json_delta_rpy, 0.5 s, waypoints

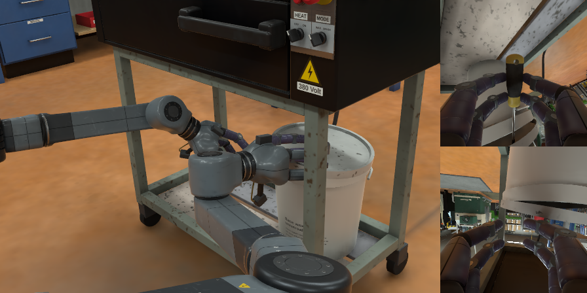R 854 48 430, 98 -11 -17, 10 99 -9, 38, tips 22 -29 176, 22 29 176, -22 28 176, -22 -29 176. L 887 303 291, 64 -32 -70, 70 63 35, 26, tips 22 24 175, 22 -21 175, -22 -18 175, -22 20 174. Camera 83 -572 931, 57 69 -44, 75 -66 -6

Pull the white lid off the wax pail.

{"right": {"position": {"x": -59.2, "y": 54.8, "z": -4.6}, "rotation": {"roll": -43.1, "pitch": 8.7, "yaw": 4.9}, "thumb": {"thumb_x": 0.0, "thumb_y": -0.1, "thumb_z": 0.0}, "index": {"index_x": 0.0, "index_y": 0.0, "index_z": -0.1}, "middle": {"middle_x": 0.0, "middle_y": -0.3, "middle_z": 0.1}, "ring": {"ring_x": 0.0, "ring_y": -0.1, "ring_z": -0.1}}, "left": {"position": {"x": 0.9, "y": -4.0, "z": 10.1}, "rotation": {"roll": -0.8, "pitch": -0.6, "yaw": 0.0}, "grip": 0.07, "thumb": {"thumb_x": 0.1, "thumb_y": -23.4, "thumb_z": -9.3}, "index": {"index_x": 0.0, "index_y": 35.9, "index_z": -18.9}, "middle": {"middle_x": 0.0, "middle_y": 33.9, "middle_z": -17.0}, "ring": {"ring_x": 0.0, "ring_y": -32.1, "ring_z": -15.0}}}
